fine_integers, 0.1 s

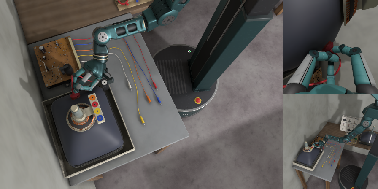R 620 306 145, 69 68 -22, 59 -36 72, 12, tips 0 15 126, 12 7 146, -12 7 146. Base. Camera 434 658 1066, -8 -32 -94, -99 9 5
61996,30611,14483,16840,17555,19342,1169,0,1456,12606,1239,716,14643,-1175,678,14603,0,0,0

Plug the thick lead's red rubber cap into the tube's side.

60459,29086,14954,16854,17532,19341,2539,0,-2467,13699,1758,1026,12977,-1742,988,13029,12,0,-3
